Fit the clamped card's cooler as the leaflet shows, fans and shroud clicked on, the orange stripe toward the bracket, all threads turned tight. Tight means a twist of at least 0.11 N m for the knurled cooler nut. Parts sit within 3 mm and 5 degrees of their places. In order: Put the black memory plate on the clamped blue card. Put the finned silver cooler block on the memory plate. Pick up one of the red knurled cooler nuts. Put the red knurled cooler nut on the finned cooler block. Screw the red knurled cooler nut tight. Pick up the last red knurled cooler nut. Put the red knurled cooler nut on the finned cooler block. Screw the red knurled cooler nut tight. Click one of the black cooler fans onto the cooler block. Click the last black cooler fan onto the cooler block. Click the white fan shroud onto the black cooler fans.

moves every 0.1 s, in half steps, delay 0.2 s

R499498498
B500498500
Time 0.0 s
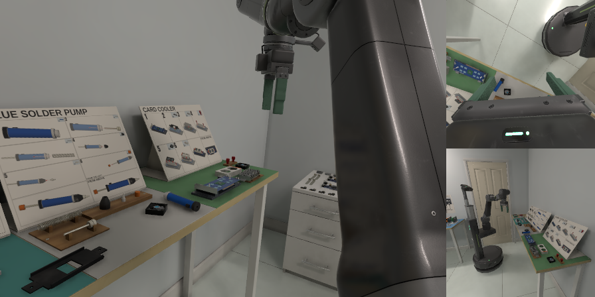C511 R528506427500600500506500400110e529464336

B498493500
B497486500
B495479500
B493472500
B492466500
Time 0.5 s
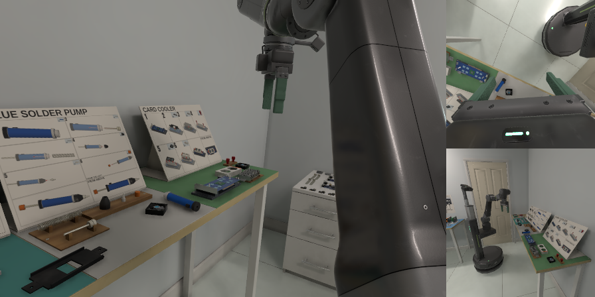C511 R528505431500600500505500400110e530464339

B491460500
B490455500
B488450500
B487445500
B486441500
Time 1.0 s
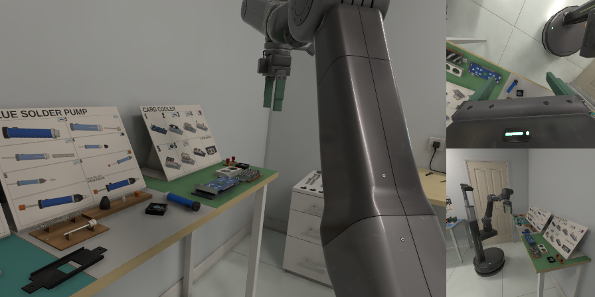C511 R532506453500600500506500400110e533464359

R499500498 B486438501
B485435501
B484433500
B484432500
B484431500
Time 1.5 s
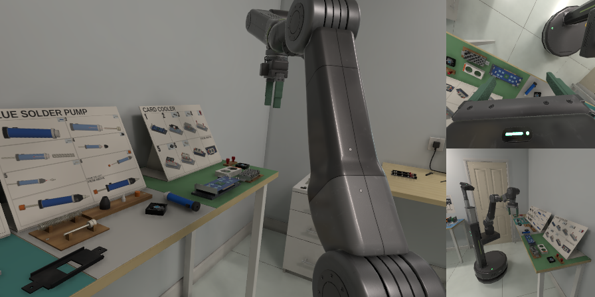C511 R538506487500600500506500400110e539464392

B484431500
B484432500
B485433500
B485435500
B486438500
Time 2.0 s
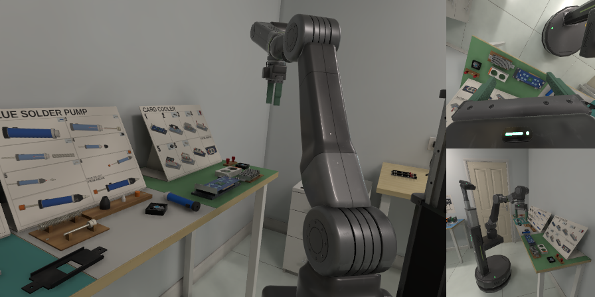C511 R545506526500600500506500400110e546464431

B487442501
B487446501
B488451500
B490456500
B491461500
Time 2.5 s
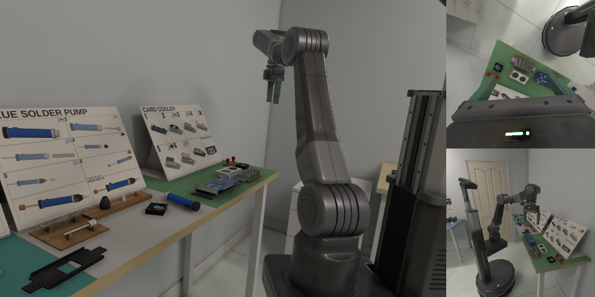C511 R550506559500600500506500400110e552464464

B492467500
B494473500
B495480500
B497487500
B499494500
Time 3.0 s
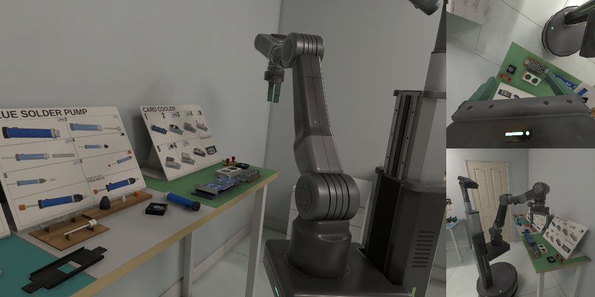C511 R553506578500600500506500400110e555464485

hold
hold
hold
hold
R488504481500498500460
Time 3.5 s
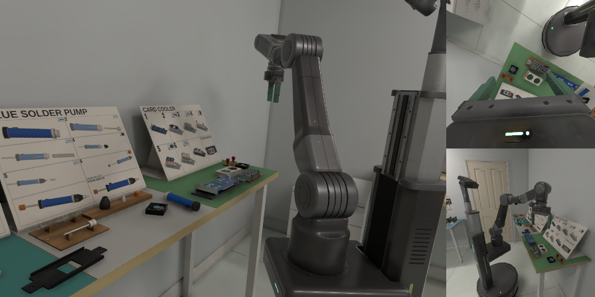C511 R553505580500600500506500400110e556464488

R475510457500494500460
R460516434500490500460
R450522421500488500500
R444524412500486500479
R445524410500486500500
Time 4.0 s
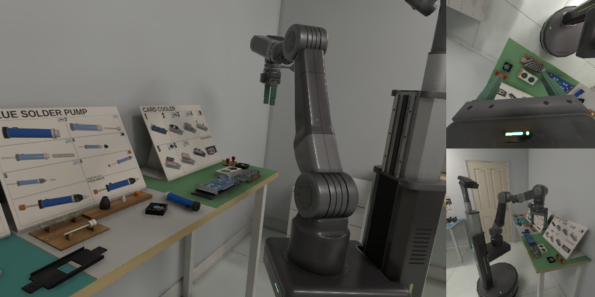C511 R547509570500600500511500401078e555459480

R445524410500486500500
R445524410500488500500
R445524410500488500500
R445526410500486500500
R443526410498486501500
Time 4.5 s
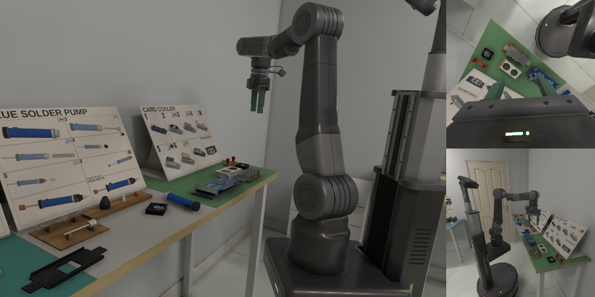C511 R532516545501600500524500403068e556451458

R445524410499486502500
R445524410501486502500
R445526410500486500500
R443526410498486501500
R445526410498488501500
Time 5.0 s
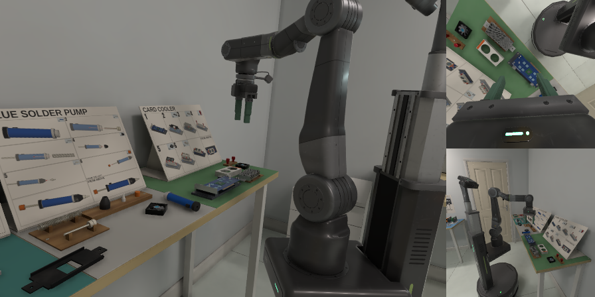C511 R517524520500600501537500407068e560448441

R445524410498488501500
R446524412498486501500
R444526412501486502500
R443526410501486502500
R443526410498486501500
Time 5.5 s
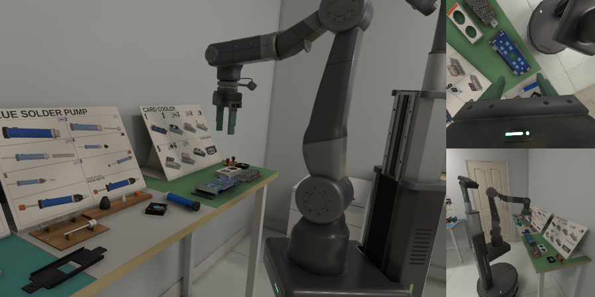C511 R503530498501600500547500412068e565447434

R444526412498488501500
R444526412499488502500
R445526410498486501500
R443526410498486501500
R442526413498486501500
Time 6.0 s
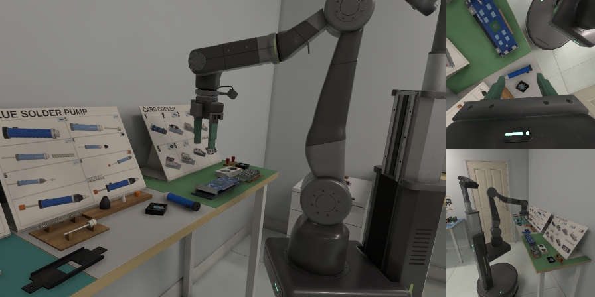C511 R487538471500600501559500419068e565447433

R444526412498486501500
R443526410499486502500
R441526411499488502500
R442526413498488501500
R442526413498486501500
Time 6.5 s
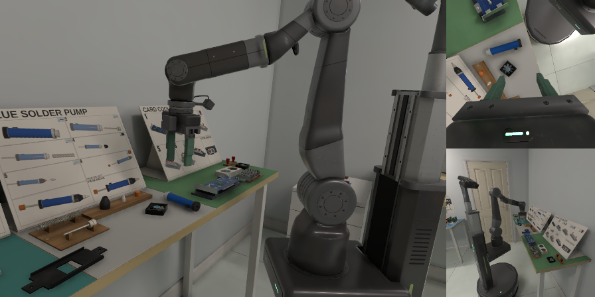C511 R473545449500600500568500427068e555448432

R443526410498486501500
R443526410498486501500
R441526411500486500500
R442526413501486502500
R444526412499488502500
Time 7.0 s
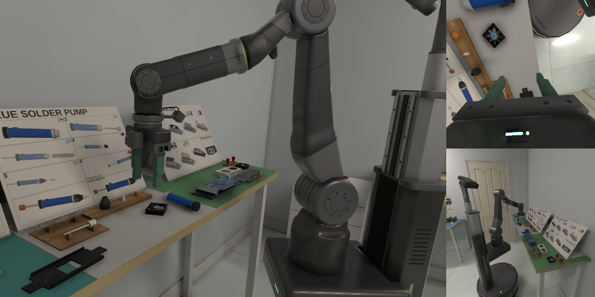C511 R456553421501600500578500437068e539451426

R444526412498488501500
R444526412498486501500
R446528413498486501500
R450532419498488501500
R455538432498490501500
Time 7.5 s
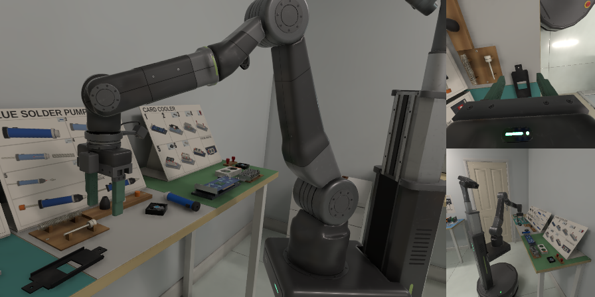C511 R441561397500600501585500448068e523459414

R467538449499492502500
R482532472
R493524490500498500500
R499512498
hold
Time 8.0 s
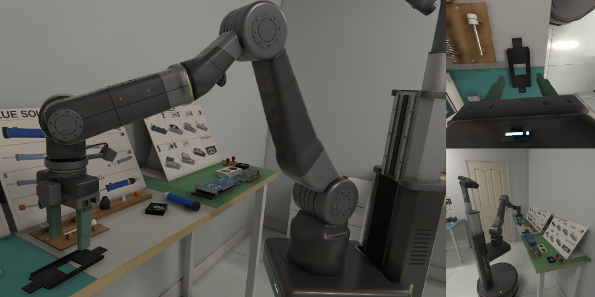C511 R432571382500600500589500454068e511468404

hold
R501498502
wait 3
R503498503
hold
hold
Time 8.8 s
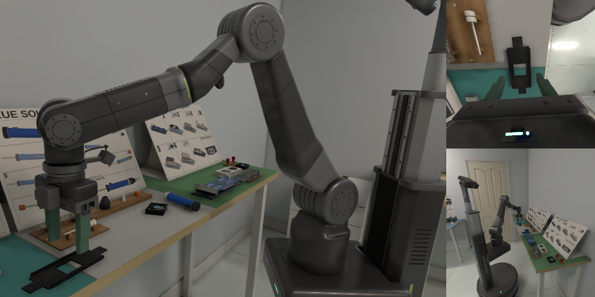C511 R431572382501600500589500455068e510469403

hold
R501514502
R501530502
R501542502498500501500
R501544502
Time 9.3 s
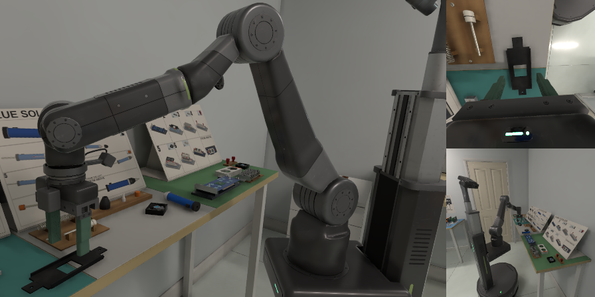C511 R431574382500600500589500455068e509469403

R502534501
R502520501
R502508501
hold
hold
